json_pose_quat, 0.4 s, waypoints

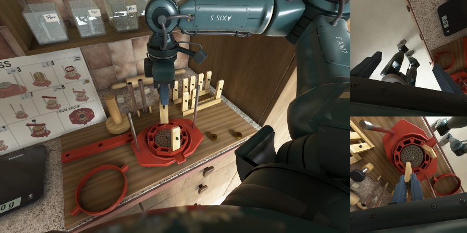R 399 -249 1124, 3 1 -100, -83 56 -2, 10. L 282 281 1244, 0 0 -100, 65 -76 0, 110. Base. Head -38 45. Camera 94 -50 1409, 56 -44 -70, -61 -79 0
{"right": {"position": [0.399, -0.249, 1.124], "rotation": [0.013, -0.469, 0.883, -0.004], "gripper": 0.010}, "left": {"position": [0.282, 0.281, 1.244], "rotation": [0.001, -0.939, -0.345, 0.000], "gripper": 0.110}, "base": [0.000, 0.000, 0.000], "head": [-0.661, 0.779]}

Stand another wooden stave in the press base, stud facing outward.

{"right": {"position": [0.348, -0.207, 1.095], "rotation": [0.010, -0.385, 0.923, 0.000], "gripper": 0.000}}
